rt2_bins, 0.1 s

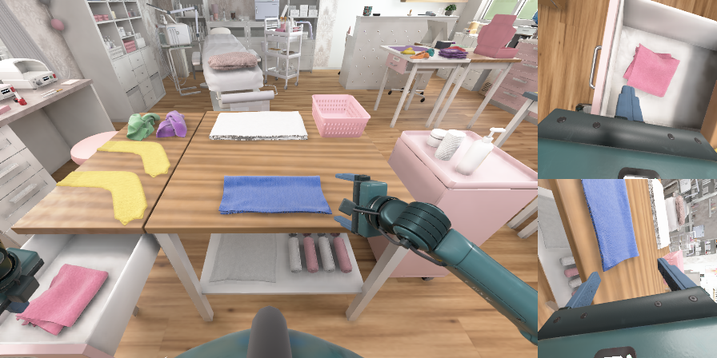R 497 -180 894, 81 29 -51, 53 1 85, 100. L 273 488 821, 0 36 -93, 100 0 0, 0. Base. Head 0 40. Camera 114 0 1278, 77 0 -64, 0 -100 0

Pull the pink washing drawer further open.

0 128 128 129 128 128 128 23 126 129 114 128 128 128 255 128 128 128 128 128
